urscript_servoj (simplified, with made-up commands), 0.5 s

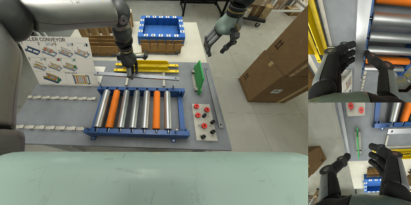R joints 130 30 -135 83 -72 36 46, 607 -283 318, 1 0 -100, 0 100 0, 45, tips 0 -32 145, 23 31 146, 0 31 146, -23 31 146. L joints 103 20 -114 80 -73 17 148, 595 124 169, -2 -1 -100, -100 4 2, 19, tips 0 19 145, 23 -17 147, 0 -17 147, -23 -17 146. Torso joints 750. Base. Head 0 60. Camera 122 -1 679, 50 0 -87, 0 -100 0
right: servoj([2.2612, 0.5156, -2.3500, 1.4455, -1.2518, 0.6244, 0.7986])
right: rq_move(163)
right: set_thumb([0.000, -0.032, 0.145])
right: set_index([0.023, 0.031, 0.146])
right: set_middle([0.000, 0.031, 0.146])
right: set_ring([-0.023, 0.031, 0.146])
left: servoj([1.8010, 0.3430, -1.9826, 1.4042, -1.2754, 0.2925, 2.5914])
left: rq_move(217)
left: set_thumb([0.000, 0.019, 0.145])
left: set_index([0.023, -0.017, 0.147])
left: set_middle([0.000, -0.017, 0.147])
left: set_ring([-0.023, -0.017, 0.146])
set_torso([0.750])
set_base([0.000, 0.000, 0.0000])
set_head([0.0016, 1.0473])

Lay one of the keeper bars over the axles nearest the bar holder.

right: servoj([2.2610, 0.5157, -2.3497, 1.4466, -1.2512, 0.6230, 0.7997])
right: set_thumb([0.000, -0.032, 0.144])
right: set_index([0.023, 0.030, 0.146])
right: set_middle([0.000, 0.030, 0.146])
right: set_ring([-0.023, 0.030, 0.146])
left: servoj([1.7727, 0.4107, -1.9662, 1.5009, -1.2654, 0.2549, 2.6288])
left: rq_move(247)
left: set_thumb([0.000, 0.003, 0.139])
left: set_index([0.023, -0.008, 0.144])
left: set_middle([0.000, -0.008, 0.144])
left: set_ring([-0.023, -0.009, 0.143])
set_base([0.000, 0.000, -0.0005])
